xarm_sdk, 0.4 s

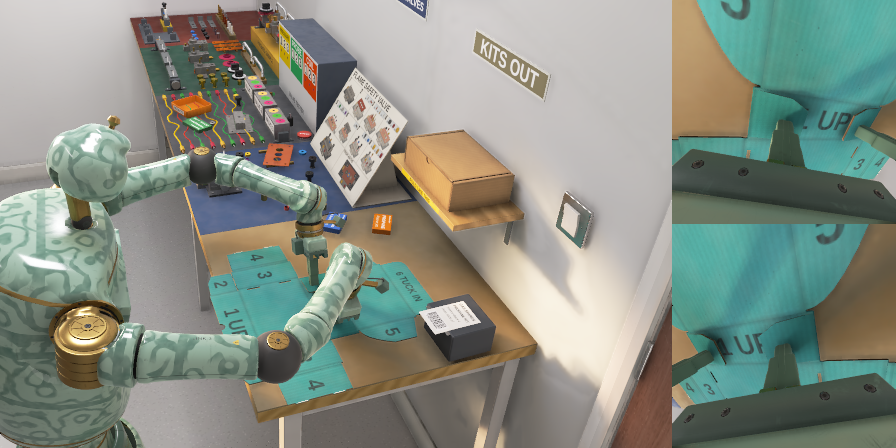R 621 -65 873, -1 29 -96, 1 -96 -29, 0. L 618 84 872, 0 -29 -96, 1 -96 29, 0. Base. Camera 189 -1134 1907, 30 77 -56, 94 -34 4
right.set_servo_cartesian([620.9, -64.9, 873.0, -163.3, 0.6, 0.8])
right.set_gripper_position(0)
left.set_servo_cartesian([617.8, 84.4, 872.5, 162.9, 0.2, 0.5])
left.set_gripper_position(0)
base.move(0.0, 0.0, 0.0)

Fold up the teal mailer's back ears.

right.set_servo_cartesian([621.3, -78.3, 909.7, -167.9, 0.4, 0.8])
left.set_servo_cartesian([617.7, 97.5, 908.9, 167.9, -0.2, 0.5])
base.move(0.1, 0.0, 0.0)
